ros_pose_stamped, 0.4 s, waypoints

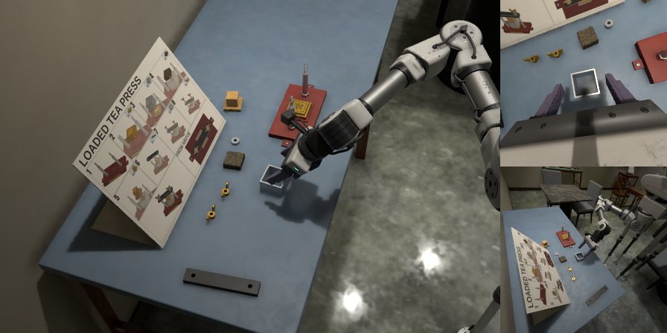R 728 65 83, 60 7 -80, 11 -99 -1, 79. Base. Camera 315 787 1127, 35 -51 -78, -86 -51 -6
pose: {position: {x: 0.7278, y: 0.0647, z: 0.0830}, orientation: {x: -0.947, y: -0.051, z: -0.315, w: 0.020}}
gripper: {position: 0.0785}
base: {forward: 0.0000, left: 0.0000, turn_left: 0.000}

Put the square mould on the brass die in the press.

pose: {position: {x: 0.7350, y: 0.0666, z: 0.0630}, orientation: {x: -0.948, y: -0.052, z: -0.313, w: 0.017}}
